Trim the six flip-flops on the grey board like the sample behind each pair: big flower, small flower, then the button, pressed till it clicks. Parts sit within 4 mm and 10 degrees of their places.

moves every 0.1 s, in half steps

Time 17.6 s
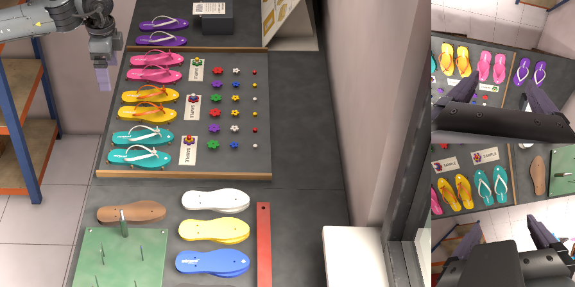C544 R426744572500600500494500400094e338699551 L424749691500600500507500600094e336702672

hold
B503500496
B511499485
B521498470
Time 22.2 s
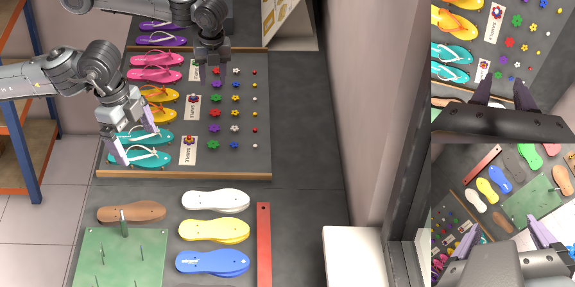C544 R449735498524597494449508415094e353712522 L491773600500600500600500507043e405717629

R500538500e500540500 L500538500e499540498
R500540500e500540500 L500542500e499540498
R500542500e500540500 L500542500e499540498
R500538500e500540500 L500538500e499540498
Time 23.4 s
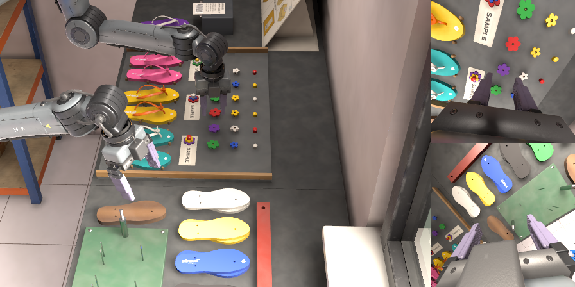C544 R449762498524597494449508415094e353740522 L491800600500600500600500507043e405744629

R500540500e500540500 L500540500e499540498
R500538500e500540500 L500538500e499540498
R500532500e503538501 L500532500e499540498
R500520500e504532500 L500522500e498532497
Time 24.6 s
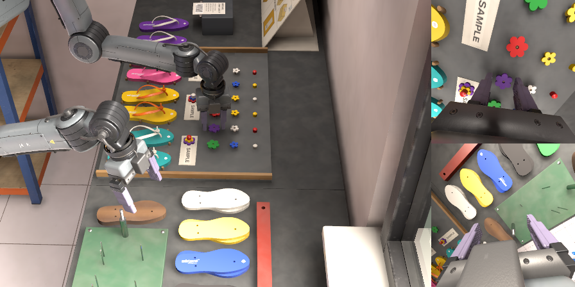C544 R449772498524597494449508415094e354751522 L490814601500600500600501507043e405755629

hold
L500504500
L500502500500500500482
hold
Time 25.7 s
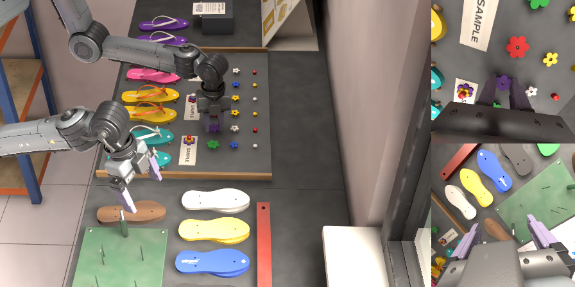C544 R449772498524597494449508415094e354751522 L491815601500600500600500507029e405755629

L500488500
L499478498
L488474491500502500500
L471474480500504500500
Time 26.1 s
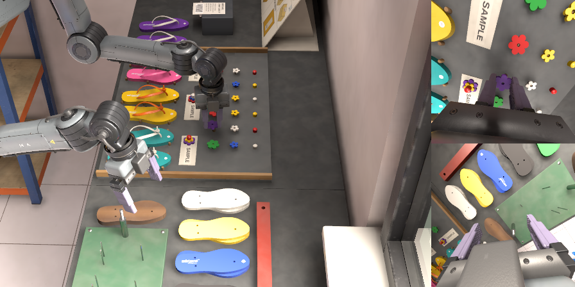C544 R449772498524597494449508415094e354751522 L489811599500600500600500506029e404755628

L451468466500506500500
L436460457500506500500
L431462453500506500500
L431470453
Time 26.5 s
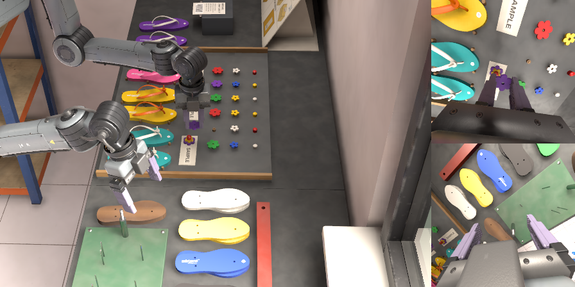C544 R449772498524597494449508415094e354751522 L475802590501600500600499502029e394757627

L432482455501504502500
L432494455501506502500
L431500453498506501500
L431500453498506501500
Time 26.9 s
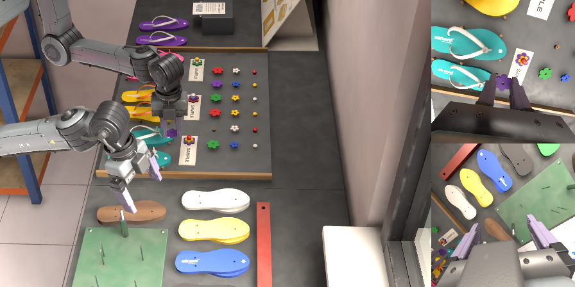C544 R449772498524597494449508415094e354751522 L459801579500600500600500498029e386758629

L440502459500506500500
L451504466500506500500
L467508476
L478510483498502501500
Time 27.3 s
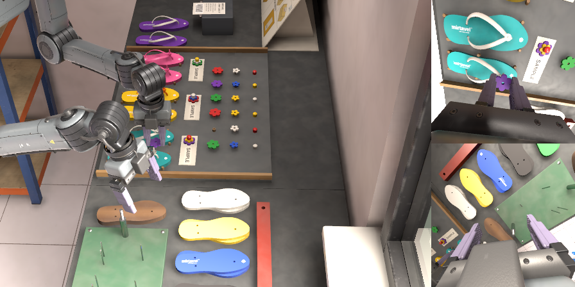C544 R449772498524597494449508415094e354751522 L450802572500600500600500494029e383758631

L488506491
L493502497500502500500
hold
hold
hold
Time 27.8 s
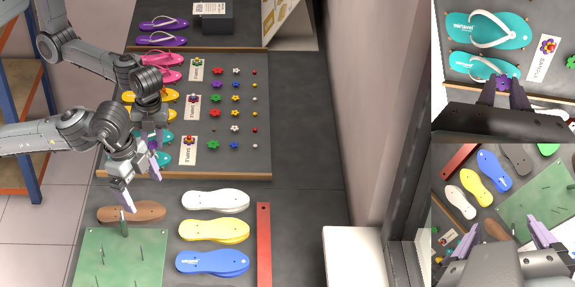C544 R449772498524597494449508415094e354751522 L448803572500600499600500493029e382758632

L500504500
L501510502
L501512502
L500514500
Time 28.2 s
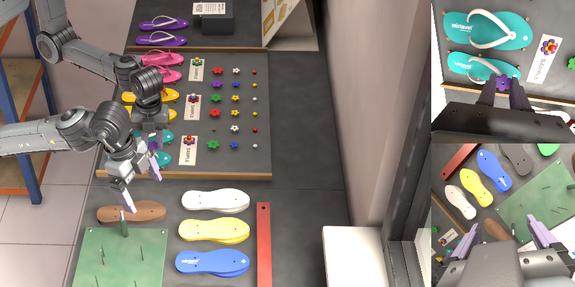C544 R449772498524597494449508415094e354751522 L449804572500600499600500493029e382758632

L500520500
L500524500501500502514
L500516500
hold
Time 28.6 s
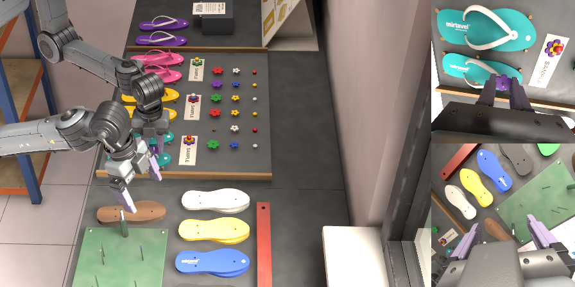C544 R449772498524597494449508415094e354751522 L449808572499600500600501493029e383758633

hold
hold
hold
hold
hold
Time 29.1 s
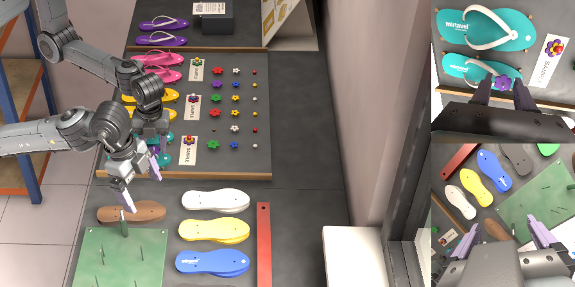C544 R449772498524597494449508415094e354751522 L449808572499600500600501493043e383758633

L500484500
L501470502
L507466507499502498500
L513472520500506500500
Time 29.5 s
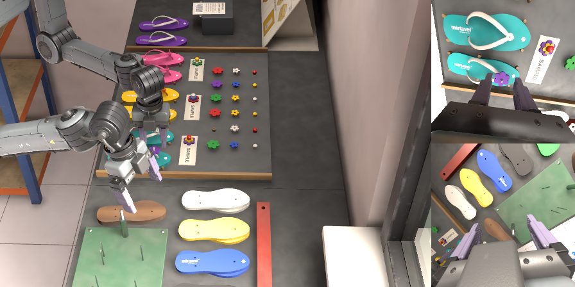C544 R449772498524597494449508415094e354751522 L450802573500600500600500492043e382758632

L526484547500512500500
L541494571500516500500
L547500584500518500500
L547502584502518499500
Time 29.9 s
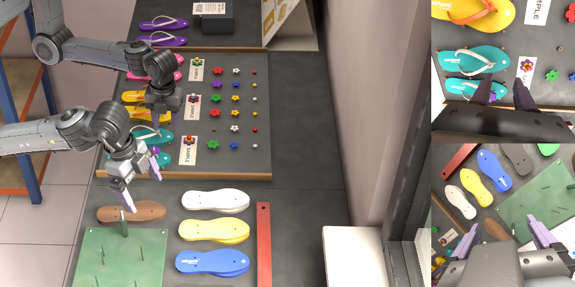C544 R449772498524597494449508415094e354751522 L458801589500600499598500480043e380758630

L547502581502516499500
L547504581500516500500
L547506581500516500500
L548510583502516499500
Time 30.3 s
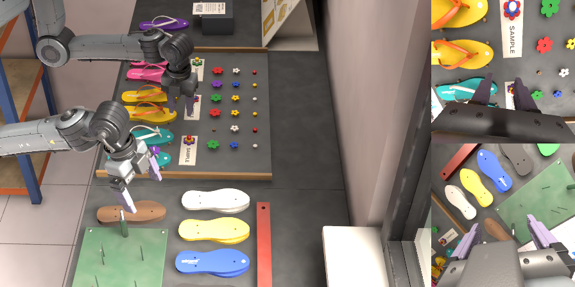C544 R449772498524597494449508415094e354751522 L469802607499600500595500468043e382758628

L548514583502518499500
L547516584500518500500
L546518582500516500500
L547518581502516499500
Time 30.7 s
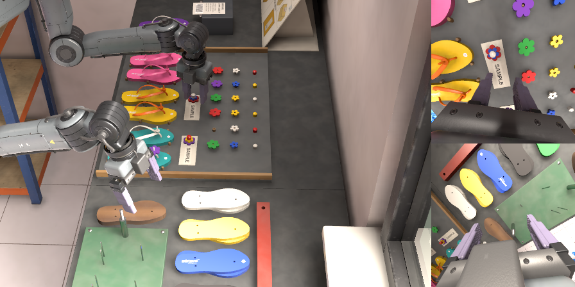C544 R449772498524597494449508415094e354751522 L479806626499600500589501455043e390757628

L548516583502516499500
L548514583502518499500
L547512581499518498500
L543510579500516500500
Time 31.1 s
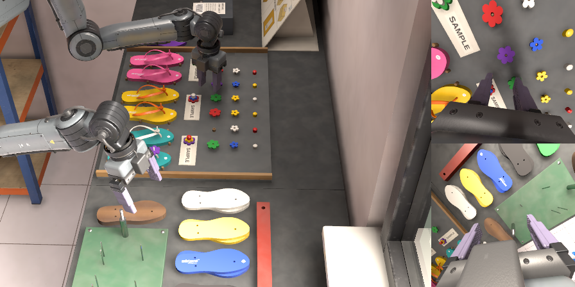C544 R449772498524597494449508415094e354751522 L489810645499600499582500443043e401756633

L534506564502514499500
L524502544502512499500
L511502522500508500500
L504500507
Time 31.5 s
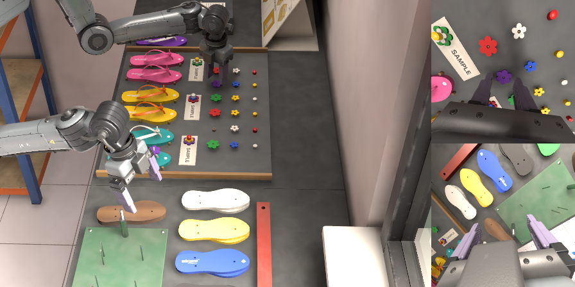C544 R449772498524597494449508415094e354751522 L494810653499600500578500437043e408755638

hold
hold
L500500500
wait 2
L502514499
L502528499
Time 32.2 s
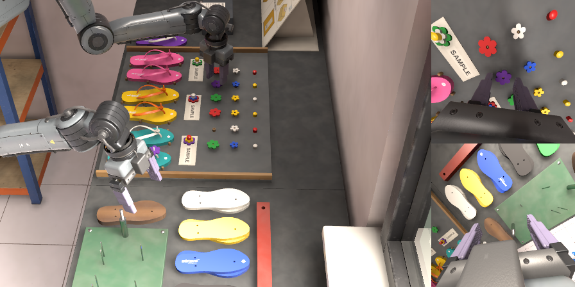C544 R449772498524597494449508415094e354751522 L494810653500600500578500437043e408755638

L500524500
L501514502
L501506502
L500502500
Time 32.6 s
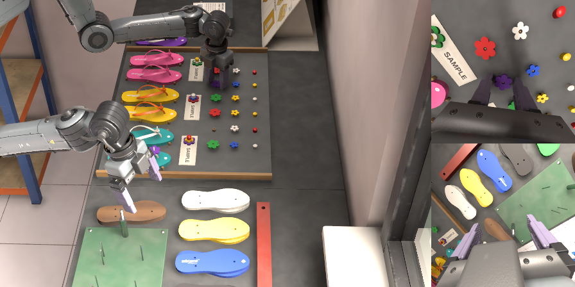C544 R449772498524597494449508415094e354751522 L494815653500600500578500437043e408755640

hold
L499500498500500500482
hold
hold
hold
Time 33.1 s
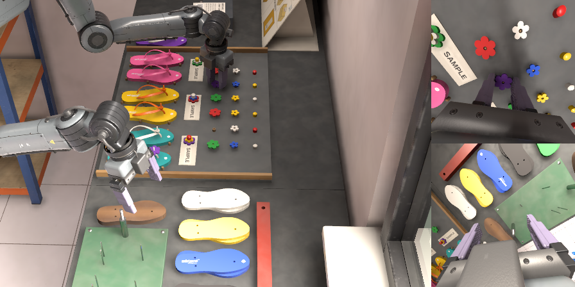C544 R449772498524597494449508415094e354751522 L494815653500600500578500437029e408755640

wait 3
L500500500500500500495
hold
hold
L500490500
L499478498500498500500
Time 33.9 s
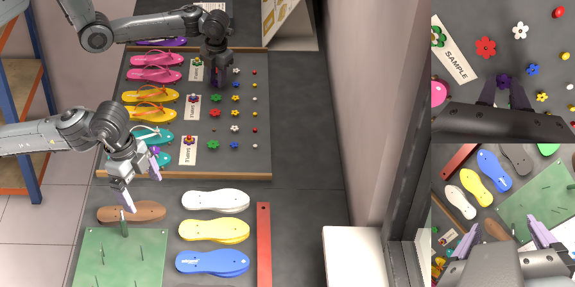C544 R449772498524597494449508415094e354751522 L494814653500600500578500437029e408755640

L492476486500494500500
L480478470500488500500
L463474450500484500500
L450468434500482500500
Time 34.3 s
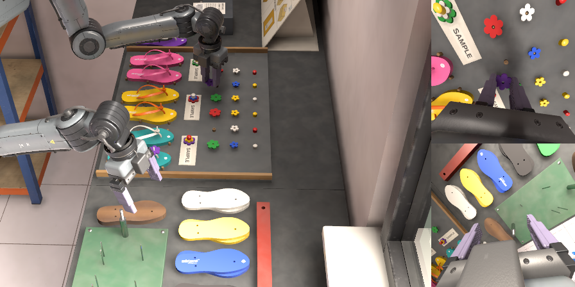C544 R449772498524597494449508415094e354751522 L488807645500600500584500446029e403756634

L445468428500480500500
L446470430500480500500
L448476431499482503500
L447482429499482503500
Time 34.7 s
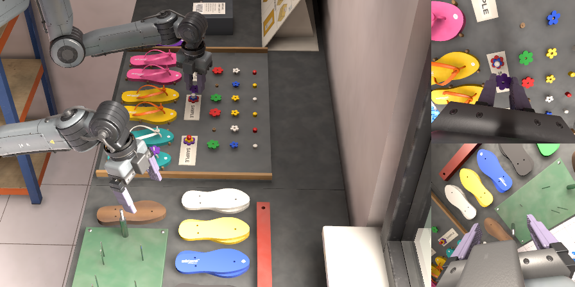C544 R449772498524597494449508415094e354751522 L478802631500600500590500457029e390757627

L447490429500480500500
R500500500 L447496429500482500500
L447500429498482501500
L447500429498480501500
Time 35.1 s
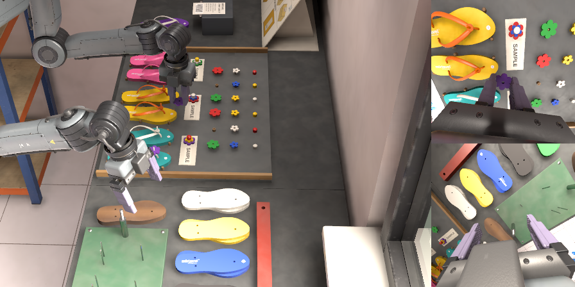C544 R449772498524597494449508415094e354751522 L465800612500600500596500473029e379757627

L447500429500480500500
L448500431500482500500
L454502439498484501500
L462504449498484501500
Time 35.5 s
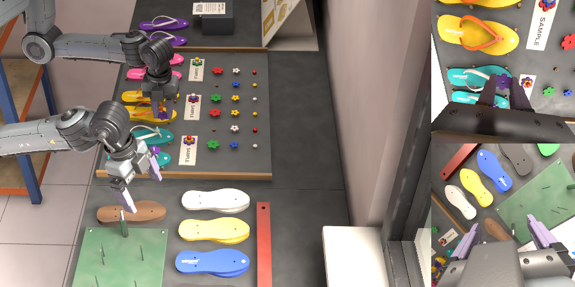C544 R449772498524597494449508415094e354751522 L454800598500600500599500486029e372757631

L473508463500486500500
L483510475500490500500
L490508487498494501500
L497502495
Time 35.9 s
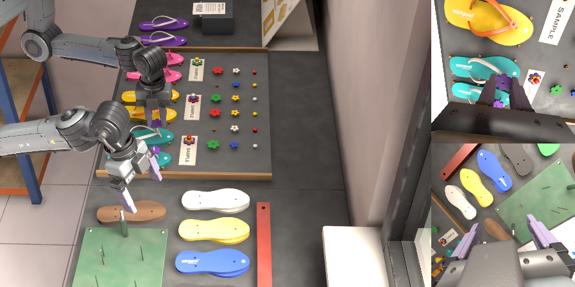C544 R449772498524597494449508415094e354751522 L450802593500600500600500493029e371757634

L499500498
hold
hold
L500504500
L500510500
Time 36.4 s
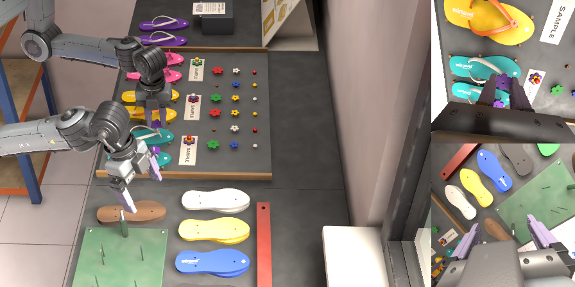C544 R449772498524597494449508415094e354751522 L450803593500600500600500493029e371757634

L500514500
L500516500
L500520500
L500522500500500500514
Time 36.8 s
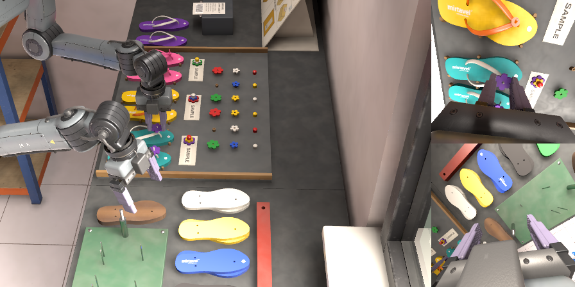C544 R449772498524597494449508415094e354751522 L450807593500600500600500493029e372757635

L500514500
hold
hold
hold
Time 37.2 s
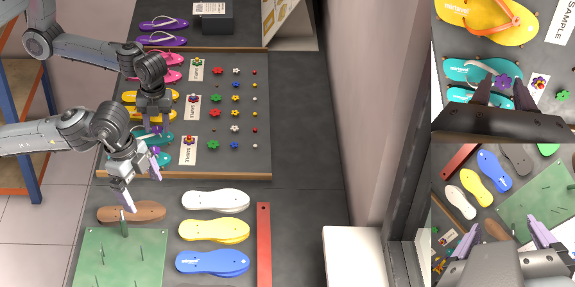C544 R449772498524597494449508415094e354751522 L450808593500600500600500493043e372757636

hold
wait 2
L500486500
L503470501
L509468504
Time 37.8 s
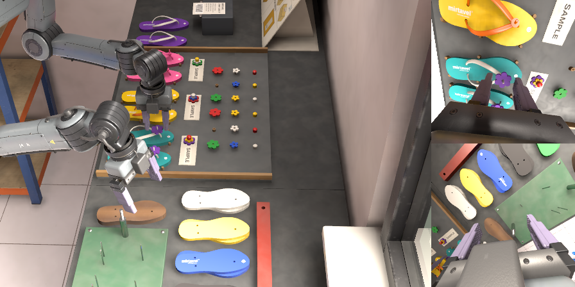C544 R449772498524597494449508415094e354751522 L450805593500600500600500493043e371757635

L521474511500502500500
L545484528502506499500
L569496540502508499500
L579506545500508500500
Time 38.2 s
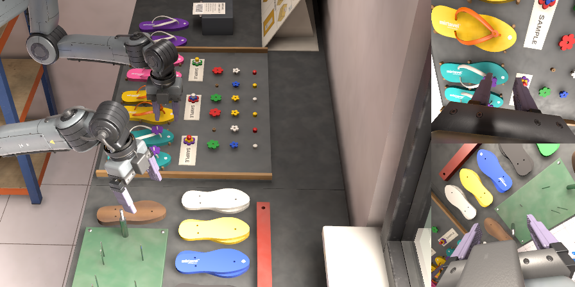C544 R449772498524597494449508415094e354751522 L460801599500600500599500489043e377757630

L580512547500508500500
L579522548500508500500
L579530548500506500500
L579530548502506499500
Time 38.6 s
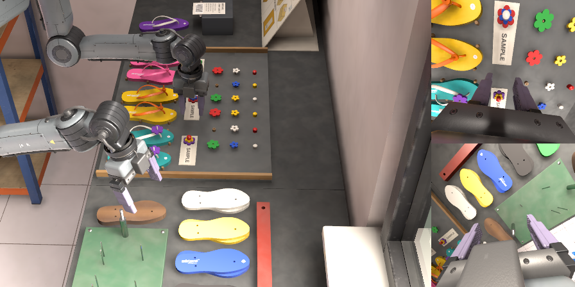C544 R449772498524597494449508415094e354751522 L477806609499600500599501484043e391757628

L576526545501508497500
L561516535499508498500
L541506524500506500500
L520502514
